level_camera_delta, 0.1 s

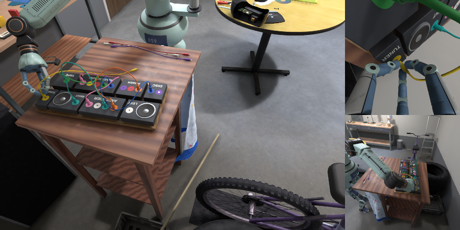R -540 540 579, 26 65 -71, 24 -76 -61, 10, tips 0 -14 145, 11 7 146, -10 6 146. Base. Camera 1478, -4 77 63, 100 5 0

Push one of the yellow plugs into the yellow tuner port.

R500501500500500500490t501500500i489498495m511498495 B500500500
